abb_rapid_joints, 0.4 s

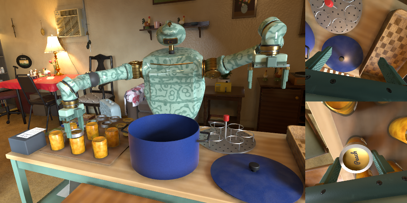R joints 99 41 -78 57 122 -117 -26, 644 -369 893, 0 1 -100, -99 15 0, 70. L joints 145 59 -114 79 157 -134 68, 521 435 1083, 0 0 -100, 0 100 0, 110. Torso joints 217. Base. Camera 1427 199 1282, -93 -24 -28, -23 97 -5
T_ROB_R: MoveAbsJ [99.0,40.6,-78.4,57.4,121.9,-116.9,-25.8], vmax, fine, tool0;
T_ROB_R: g_MoveTo 70.3;
T_ROB_L: MoveAbsJ [144.6,58.9,-113.8,79.4,157.2,-133.6,68.0], vmax, fine, tool0;
T_ROB_L: g_MoveTo 110.0;
Set_torso [217.0];
Set_base [0.0,0.0,0.0];

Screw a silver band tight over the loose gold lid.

T_ROB_R: MoveAbsJ [102.5,40.9,-87.4,56.9,124.9,-111.0,24.2], vmax, fine, tool0;
T_ROB_R: g_MoveTo 58.3;
T_ROB_L: MoveAbsJ [144.2,58.9,-113.7,79.4,156.8,-133.3,67.8], vmax, fine, tool0;
Set_torso [218.6];
Set_base [-0.1,0.1,0.0];
